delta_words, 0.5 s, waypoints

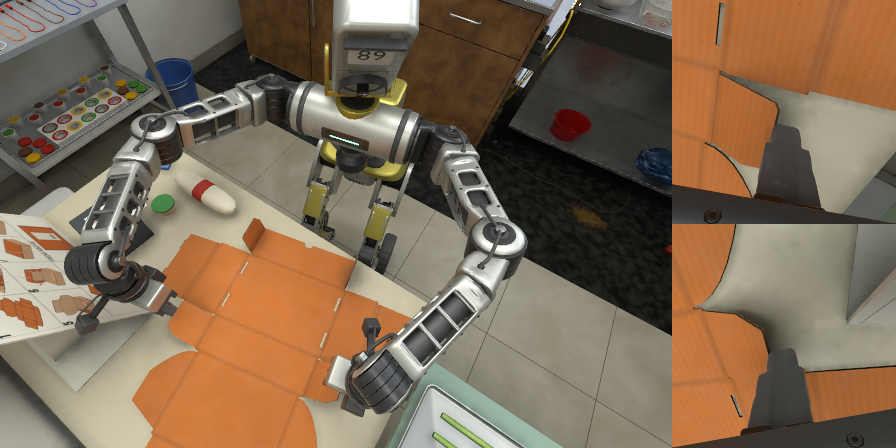R -326 681 190, 15 99 -6, -92 16 35, 0. L 44 679 50, -15 99 5, 92 16 -36, 0. Base. Camera 728, 3 86 51, 100 -3 0

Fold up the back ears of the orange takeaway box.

R right 71 up 19 near 27 tipnear 4 tipright 10 L left 69 up 18 away 27 tipaway 4 tipleft 10 B500500500
